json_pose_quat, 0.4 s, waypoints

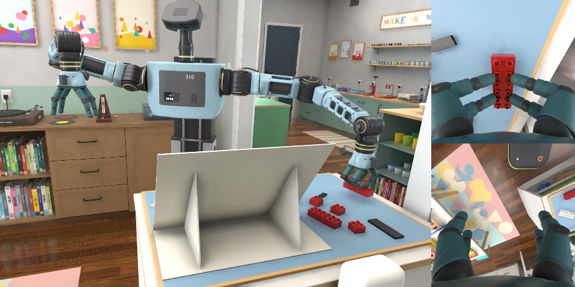R 426 -279 274, 0 0 -100, 0 100 0, 112, tips 19 -66 131, 19 66 131, -19 66 131, -19 -66 131. L 299 682 44, 0 0 -100, -63 77 0, 20, tips 19 18 109, 19 -18 109, -19 -18 109, -19 18 109. Base. Camera 1323 350 460, -95 -16 -27, -17 98 3
{"right": {"position": [0.426, -0.279, 0.274], "rotation": [0.001, 0.000, -1.000, 0.001], "gripper": 0.112, "thumb": [0.019, -0.066, 0.131], "index": [0.019, 0.066, 0.131], "middle": [-0.019, 0.066, 0.131], "ring": [-0.019, -0.066, 0.131]}, "left": {"position": [0.299, 0.682, 0.044], "rotation": [0.000, -0.335, 0.942, 0.001], "gripper": 0.020, "thumb": [0.019, 0.018, 0.109], "index": [0.019, -0.018, 0.109], "middle": [-0.019, -0.018, 0.109], "ring": [-0.019, 0.018, 0.109]}, "base": [0.000, 0.000, 0.000]}

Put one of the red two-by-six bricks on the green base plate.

{"left": {"position": [0.334, 0.551, 0.057], "rotation": [0.000, -0.284, 0.959, -0.004], "gripper": 0.005, "thumb": [0.019, 0.013, 0.106], "index": [0.019, -0.011, 0.105], "middle": [-0.019, -0.010, 0.104], "ring": [-0.019, 0.010, 0.104]}}
